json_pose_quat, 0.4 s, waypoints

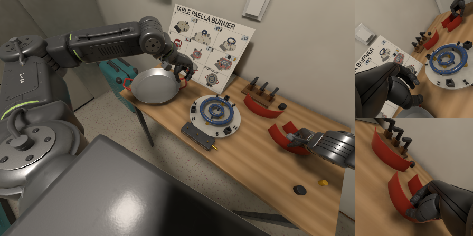R 500 -249 45, 0 0 -100, 99 -16 0, 0, tips 13 31 105, 18 43 104, 3 42 104, -8 34 56, -18 33 50. L 488 217 172, 0 0 -100, -83 56 0, 20, tips 12 -23 104, 20 -55 105, 5 -55 105, -8 -34 55, -18 -33 50. Base. Head 29 58. Camera 114 34 542, 47 26 -84, 49 -87 0
{"right": {"position": [0.500, -0.249, 0.045], "rotation": [0.001, 0.761, 0.649, -0.001], "gripper": 0.000, "thumb": [0.013, 0.031, 0.105], "index": [0.018, 0.043, 0.104], "middle": [0.003, 0.042, 0.104], "ring": [-0.008, 0.034, 0.056], "little": [-0.018, 0.033, 0.050]}, "left": {"position": [0.488, 0.217, 0.172], "rotation": [0.001, 0.467, -0.884, 0.000], "gripper": 0.020, "thumb": [0.012, -0.023, 0.104], "index": [0.020, -0.055, 0.105], "middle": [0.005, -0.055, 0.105], "ring": [-0.008, -0.034, 0.055], "little": [-0.018, -0.033, 0.050]}, "base": [0.000, 0.000, 0.000], "head": [0.508, 1.004]}

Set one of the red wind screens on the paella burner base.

{"right": {"position": [0.499, -0.249, 0.057], "thumb": [0.012, 0.040, 0.103], "index": [0.018, 0.040, 0.103], "middle": [0.003, 0.039, 0.102]}, "left": {"position": [0.487, 0.217, 0.172], "middle": [0.005, -0.056, 0.106], "ring": [-0.009, -0.034, 0.055], "little": [-0.017, -0.033, 0.049]}}
